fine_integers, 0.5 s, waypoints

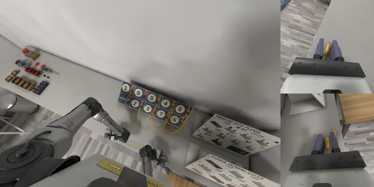R 90 -218 48, -4 -88 -47, -100 5 0, 20. L 115 269 47, -14 87 -47, 99 16 0, 23. Base. Head 20 69. Camera 212 19 914, 34 12 -93, 34 -94 0
9050,-21821,4778,15159,-15944,9124,1997,11501,26912,4741,-14116,-16608,-8489,2266,0,0,0,3502,12017

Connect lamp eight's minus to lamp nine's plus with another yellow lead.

9791,-21871,2149,15240,-15890,9173,1997,12097,27078,2203,-14199,-16559,-8539,2266,-1,0,-3,3529,12015
